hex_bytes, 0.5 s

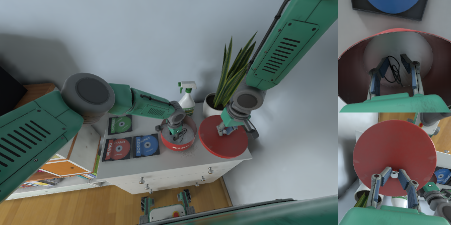R 227 469 266, 0 100 0, -99 0 -14, 18. L 23 656 347, 0 100 0, -48 0 88, 31. Base. Head -9 52. Camera 684, 0 79 62, 100 0 0

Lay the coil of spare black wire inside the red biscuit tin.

800800800800800800FE97FE8056D6800800800BBD800800800800800
